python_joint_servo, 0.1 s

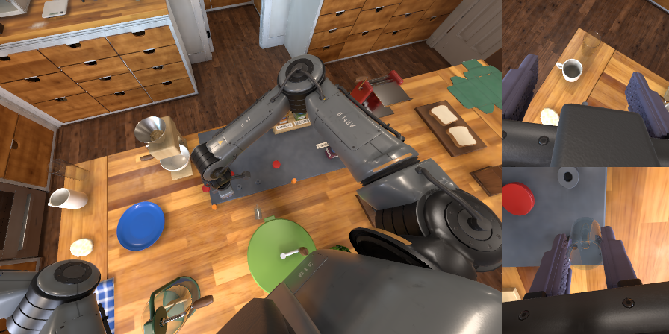R joints 88 18 -113 106 -68 -8 101, 392 -60 1006, 0 0 -100, -97 25 0, 33. L joints 63 11 21 83 12 -104 -35, 685 472 1423, 71 0 -70, 0 -100 0, 94. Torso joints 582. Base. Head -39 69. Camera 203 -35 1689, 28 -23 -93, -63 -77 0
right.servo_j([1.536, 0.311, -1.964, 1.843, -1.188, -0.141, 1.766])
right.gripper.move(0.033)
left.servo_j([1.106, 0.184, 0.365, 1.446, 0.210, -1.811, -0.607])
left.gripper.move(0.094)
torso.move(0.582)
base.move(0.000, 0.000, 0.000)
head.move(-0.686, 1.200)

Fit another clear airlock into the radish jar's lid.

right.servo_j([1.592, 0.402, -1.939, 1.927, -1.226, -0.107, 1.757])
right.gripper.move(0.030)
left.servo_j([1.104, 0.183, 0.365, 1.447, 0.210, -1.812, -0.606])
